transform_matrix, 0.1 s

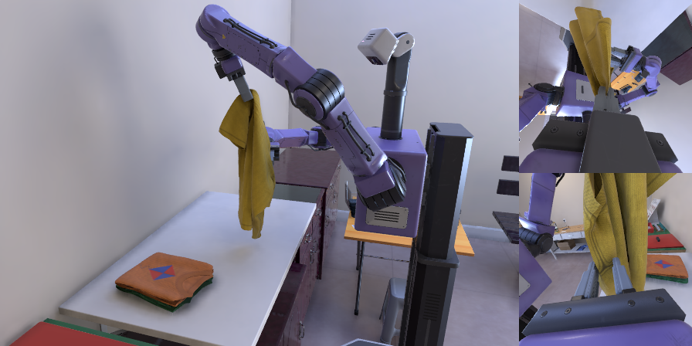R 419 82 274, -27 95 -14, 96 27 0, 28. L 452 160 491, -28 -39 -88, 41 -87 26, 3. Base. Camera 99 1202 610, 28 -91 -30, -96 -29 0
right matrix: -0.037 0.963 -0.268 0.419 0.136 0.271 0.953 0.082 0.990 -0.002 -0.141 0.274; gripper: 0.028
left matrix: 0.867 0.413 -0.279 0.452 0.290 -0.873 -0.391 0.160 -0.405 0.258 -0.877 0.491; gripper: 0.003
base: 0.000 0.000 0.000

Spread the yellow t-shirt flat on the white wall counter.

right matrix: -0.037 0.963 -0.267 0.418 0.136 0.270 0.953 0.082 0.990 -0.001 -0.141 0.275; gripper: 0.018
left matrix: 0.867 0.412 -0.280 0.452 0.289 -0.874 -0.391 0.160 -0.406 0.258 -0.877 0.491
